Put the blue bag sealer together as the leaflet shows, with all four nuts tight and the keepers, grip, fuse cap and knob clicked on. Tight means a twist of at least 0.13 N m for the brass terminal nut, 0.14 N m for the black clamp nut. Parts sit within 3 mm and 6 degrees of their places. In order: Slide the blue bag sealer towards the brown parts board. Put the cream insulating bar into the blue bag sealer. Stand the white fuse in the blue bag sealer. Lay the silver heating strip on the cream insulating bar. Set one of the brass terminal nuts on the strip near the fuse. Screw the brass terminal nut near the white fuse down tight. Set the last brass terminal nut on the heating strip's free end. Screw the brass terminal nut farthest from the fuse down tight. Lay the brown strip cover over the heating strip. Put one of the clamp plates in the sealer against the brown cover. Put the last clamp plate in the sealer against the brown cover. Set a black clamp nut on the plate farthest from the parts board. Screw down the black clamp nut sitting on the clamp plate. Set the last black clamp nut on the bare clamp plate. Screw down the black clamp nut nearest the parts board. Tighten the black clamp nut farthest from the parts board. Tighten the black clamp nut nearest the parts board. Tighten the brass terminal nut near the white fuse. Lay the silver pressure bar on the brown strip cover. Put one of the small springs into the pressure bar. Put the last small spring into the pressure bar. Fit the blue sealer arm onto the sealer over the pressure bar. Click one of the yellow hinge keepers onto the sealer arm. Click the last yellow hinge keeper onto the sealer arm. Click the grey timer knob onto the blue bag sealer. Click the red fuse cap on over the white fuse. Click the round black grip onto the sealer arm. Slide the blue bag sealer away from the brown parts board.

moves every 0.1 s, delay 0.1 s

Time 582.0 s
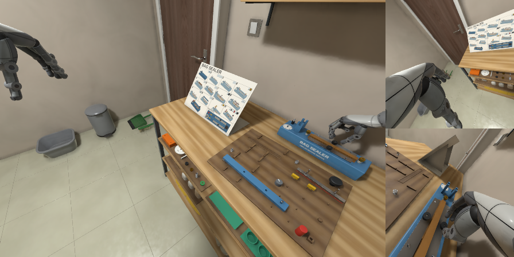C540 R659618377498600504447496585025t515530634i526571635m507571635r489544571e646558273 L404540342500600500495500400104t509510633i525388635m506387635r489387631e351516247

hold
hold
R499504499499500500500
R498508499
R498510499
R499509499
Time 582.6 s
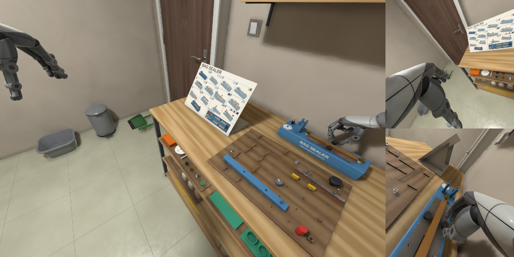C540 R659620377498600503447496585025t515530634i526571635m507571635r489544571e646559274 L403540342500600500495500400104t509510633i525388635m506387635r489387631e351516247

hold
hold
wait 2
Rt500502500i500497500m500499500
Rt501504500i500495500m500496500
Rt501504500i500495500
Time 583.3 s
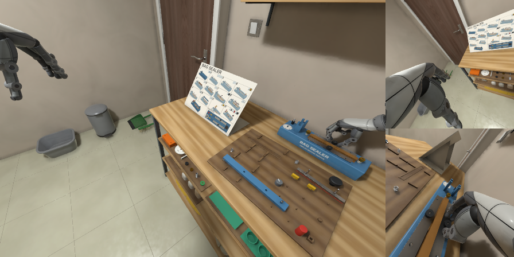C540 R659623377498600503447496585024t515531634i526570636m507571635r489544571e646560274 L403540342500600500495500400104t509510633i525388635m506387635r489387631e351516247

Rt501504500i500495500m500496500
Rt500499500i500495500m500496500
R499499499i500494500m500496501
Ri500499500m500496501
Rm500495500
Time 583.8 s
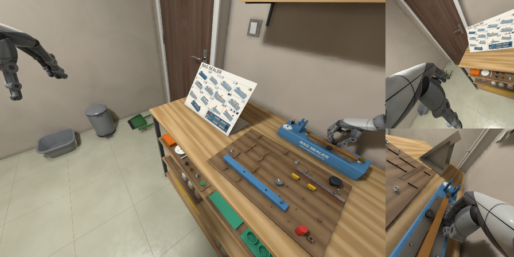C540 R659623377498600503447496585015t515532634i526562636m507564636r489544571e646560274 L403540342500600500495500400104t509510633i525388635m506387635r489387631e351516247

Rt501510498i499494498m500496498r500500499
Rt502520494i498488496m499492495r500500497
Rt503526490i497486494m499489493
Rt502521493i497489496m499491495r500500497
R500499499500503500500t501520493i497489496r500500497
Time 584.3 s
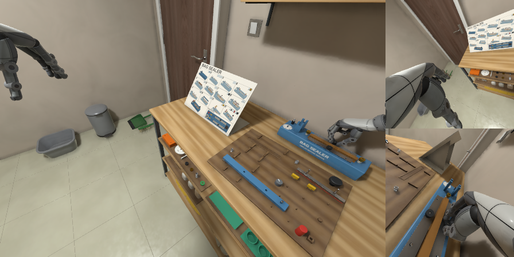C540 R659623377498600503447496585010t516535634i526561635m506562634r489544568e646560274 L403540342500600500495500400104t509510633i525388635m506387635r489387631e351516247

R500499499500509500500t501520493r500500497
R500499499500515500500t501520493i498488495r500500497e505491491
R500499499500520500500t501520493i498487495r500501497 Le498505505
R500499499500524500500t501520493i497487495r500501497
R499499499501525500500t501522492r500501497
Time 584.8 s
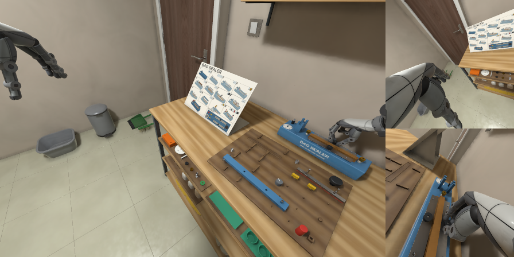C540 R659623377499600503469497595010t516535634i527561635m506562634r489544563e648557270 L403539342500600500495500400104t509510633i525388635m506387635r489387631e351516248

R499499499501525500500t501522492i496487495r500501498
R499499499501525500500t501525491i496485494m500490496
R499499499500524500500t502528489i496483493m500489495r500502499
R499499499500522500500t501525490i496485493m500490495
R499499499501518500500t502528489i496484493m500488494
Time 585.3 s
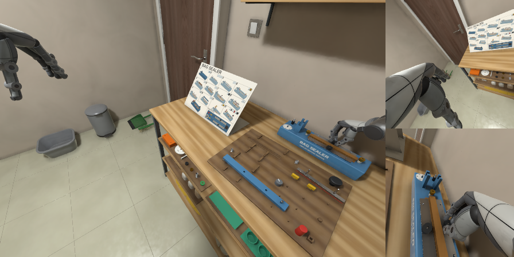C540 R659623377500600503512497599009t516536634i527560635m506562635r489547560e650552264 L403540342500600500495500400104t509510633i525388635m506387635r489387631e351516248

R499499499501511500500t501528489
Rt501527489i495483493
Rt501527489
Rt501527489
Rt500518494i498487496m500492497
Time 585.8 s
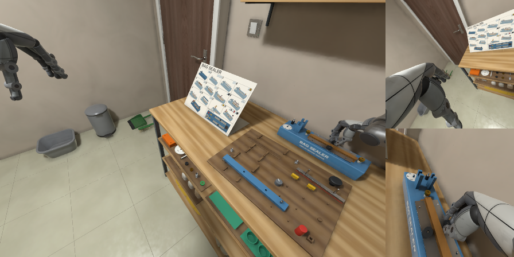C540 R659623377501600503523496597010t516536634i526562636m506562635r489547560e650552264 L403540342500600500495500400104t509510633i525388635m506387635r489387631e351516248

Rt500504499i500497499m500498499
Rt500499500i500501500m500501500
R498500499500500500500
R498500499500496500500t500499500i499501500
R498500499500485501500t500498500m500501499
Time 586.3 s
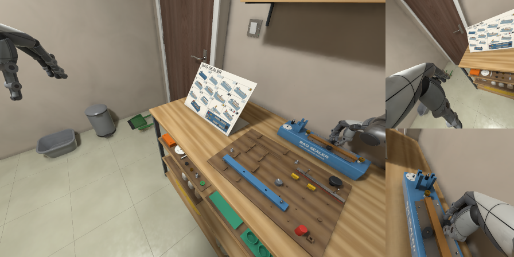C540 R659623377501600504523496597012t516535633i527564636m506564635r489547560e650552264 L403540342500600500495500400104t509510633i525388635m506387635r489387631e351516248

R499500499499474501500t499495500i500503499m500504499
R500500499500467500500t499492500i500509499m500508500r500498504
R500499500500465500500t499493501i499509499m500508501r500497507e495515515
R500498500500465500500t499494501i499504500m500504501r500497507
R500499500500466501500t500498501i500499500m500500501r500499506
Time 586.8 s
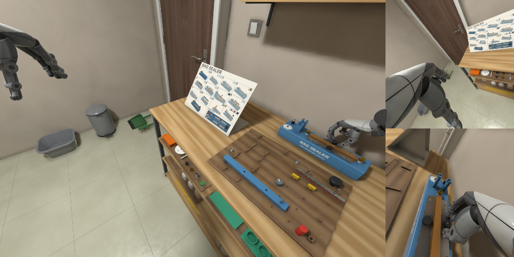C540 R659623377500600503467497594029t515528634i525573635m506572635r489544567e648556270 L403539342500600500495500400104t509510633i525388635m506387635r489387631e351516248

R499499499500476501500r500500504
Rt500501500
Rt500501500
Rt500502500r500500501
R500499499500500500500i500499500m500498500
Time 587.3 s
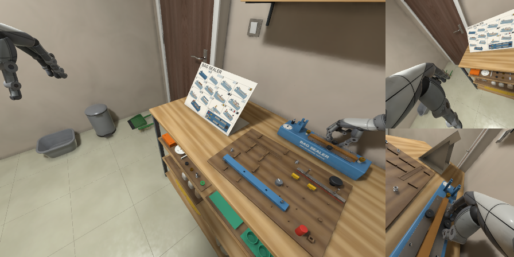C540 R659622377498600503448496585027t515528634i526571635m506571636r489544571e646559275 L403539342500600500495500400104t509510633i525388635m506387635r489387631e351516248

Rt501505500i500496500m500495500
Rt501506500i500495500m500494500
Ri500495500m500494500
Rt501505500i500495500m500494499
Rt501505500i500495500m500494499
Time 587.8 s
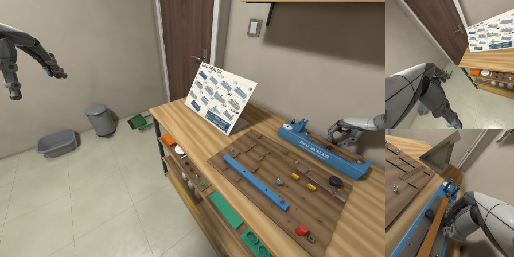C540 R659622377498600503448497585015t516533635i526565636m506563636r489544571e646559275 L403539342500600500495500400104t509510633i525388635m506387635r489387631e351516248

R499500499t500504499i499498499m500498499
Rt502517494i498492497m500492496r500500498
Rt503530487i497486494m499486492r500500497
Rt504536483i497483493m499483491r500500497
Rt504534484r500500497
R499499500500506500500t504534485i496483493r500500497
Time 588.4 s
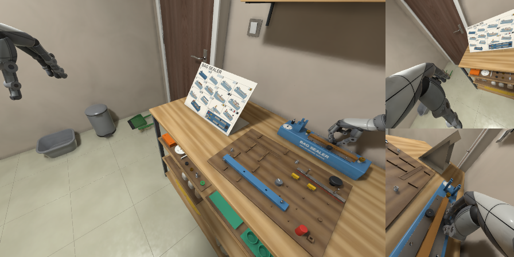C540 R659623377498600503448497585010t516536634i526563635m506562635r489544569e646559275 L403539342500600500495500400104t509510633i525388635m506387635r489387631e351516248

R499499500500513500500t504533485r500500497
R499499499500519500500t504534485r500501497
R499499499500523500500t504535484r500501497
R499499499501525500500t504534484r500501497
R498499499501525500500t503534484r500501497
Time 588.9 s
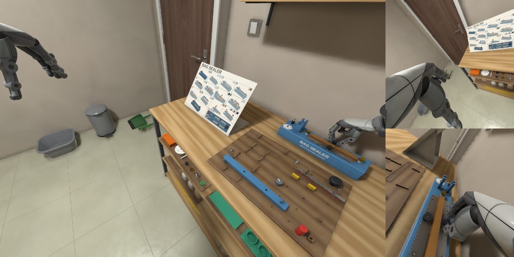C540 R659623377499600502474497596009t516536634i525564635m506559634r489545563e649554268 L403539342500600500495500400104t509510633i525388635m506387635r489387631e351516248

R496499498501525500500t503534484i497480492m500491495
R495499499501525500500t503534485r500501499
R495499500501524500500t503533485
R495499500500521500500t503533484
R496499500500514500500t503534485
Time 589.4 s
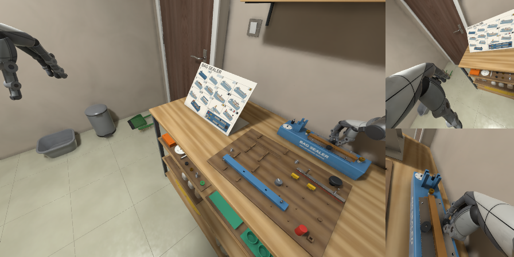C540 R659623377500600503512497599009t516537634i526565636m507559634r489546561e650552264 L403539342500600500495500400104t509510633i525388635m506387635r489387631e351516248

Rt503533485i496481492m499487494
R497499500t503533485
Rt503533485
Rt502529488i496484494m500489495
Rt501512496i498493498m500495498
Rt500499500i500501500m501500500
Rm500501500
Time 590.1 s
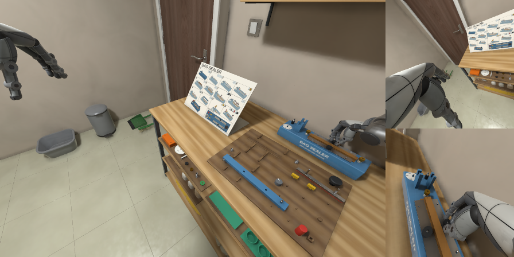C540 R659623377501600503524497597009t516536634i527564636m506560635r489546561e650553264 L403539342500600500495500400104t509510633i525388635m506387635r489387631e351517248

R497499500500498500500i500501500
R497499500500489500500t500499500i500501500m500501500
R498500500500478500500t500498500i500502500m500502500
R499500499500469500500t499494500i499506500m500508500r500499502
R499499499500465500500t499494500m500510500r500499505
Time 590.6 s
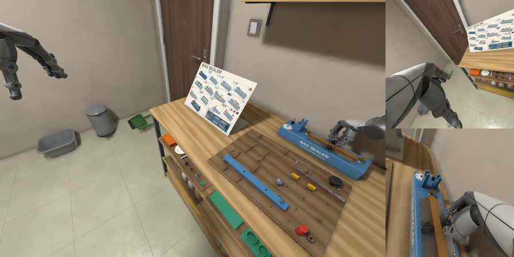C540 R659623377500600503503497600015t516534634i527567636m506564635r489546561e650552265 L403539342500600500495500400104t509510633i525388635m506387635r489387631e351516248

R500499500500464500500t499494500m501509500r500497507
R500499500500465501500i499501500m501503501r500498507
R499499499500472501500t500498501m501499501r500499505
R499499499500484501500m500498500r500500503
Rt500500501
